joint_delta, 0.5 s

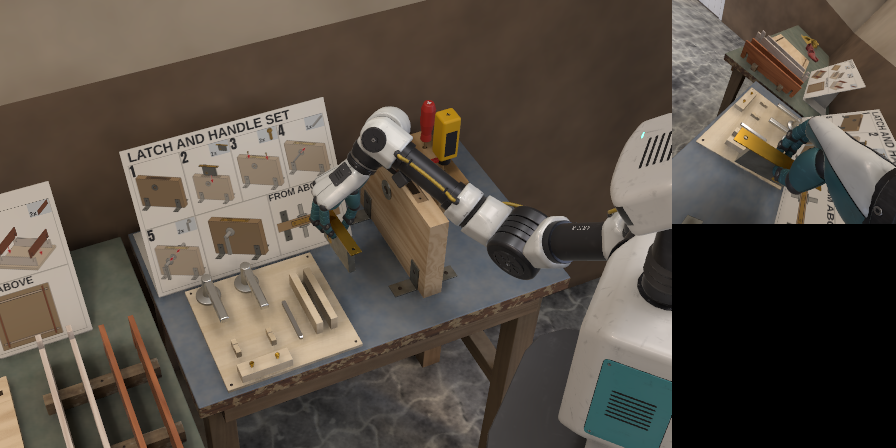R joints 39 20 75 47 -90 -49, 582 -303 173, 1 0 -100, 65 76 0, 10, tips 15 32 124, 24 56 125, 6 57 125, -10 42 56, -22 41 51. Torso joints 401. Base. Camera 5 871 1498, 31 -63 -71, -90 -44 0

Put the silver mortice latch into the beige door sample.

R519652529657443515490t502514496i498492497m500493496r499500500l500500500 B500500500
